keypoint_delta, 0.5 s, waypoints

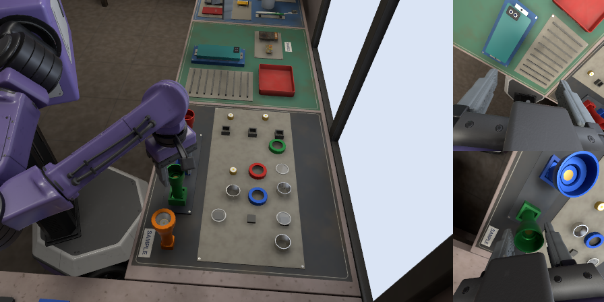R -90 613 463, 1 100 0, 78 0 62, 49. L 5 491 1020, 0 100 0, 35 0 -94, 94. Base. Camera 722, 3 75 66, 100 -4 0

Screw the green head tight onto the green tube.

R499501499577499478425500523 L500500500 B500500500
